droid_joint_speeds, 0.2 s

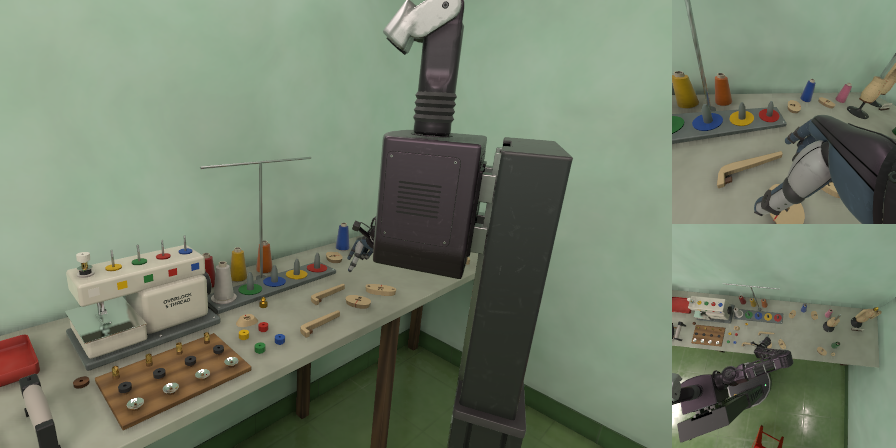R joints 74 93 -134 134 -10 -67 164, 302 -378 141, 44 17 -88, 38 -93 1, 51, tips 12 -4 105, 12 83 106, 5 37 62, -8 34 55, -18 33 50. Torso joints 762. Base. Camera -66 717 625, 34 -89 -30, -93 -37 5

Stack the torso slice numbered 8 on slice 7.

[-0.14, -0.33, -0.11, -0.12, -0.03, -0.29, 0.43, 0.36, 0.000, 0.000, 0.000, 0.000, 0.000, 0.000, 0.000, 0.000, 0.000, 0.000, 0.000, 0.000, 0.000, 0.000, 0.000, 0.000, 0.000, 0.000, 0.00]
